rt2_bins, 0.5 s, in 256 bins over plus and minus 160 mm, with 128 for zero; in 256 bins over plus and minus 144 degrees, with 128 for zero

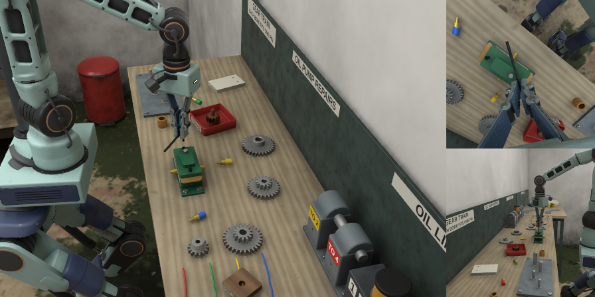R 360 -31 121, 0 0 -100, -87 50 0, 4. Base. Camera 387 -1051 814, 6 80 -60, 100 -8 0

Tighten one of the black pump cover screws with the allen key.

0 134 129 130 128 128 183 255 128 128 128
